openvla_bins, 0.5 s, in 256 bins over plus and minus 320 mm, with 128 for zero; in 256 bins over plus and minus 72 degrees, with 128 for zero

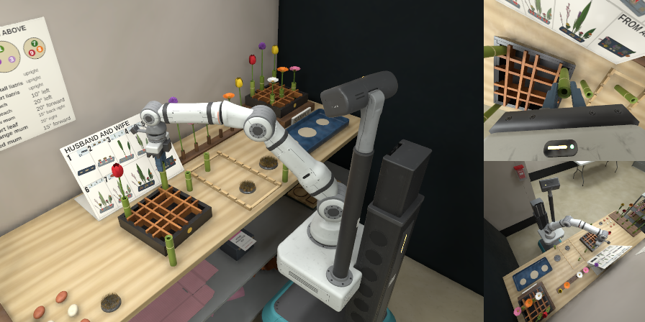R -301 18 1471, 2 81 59, 22 -57 79, 23. Base. Camera 1034, -2 -81 -58

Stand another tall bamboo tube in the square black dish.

128 131 130 128 128 128 3 128 128 128
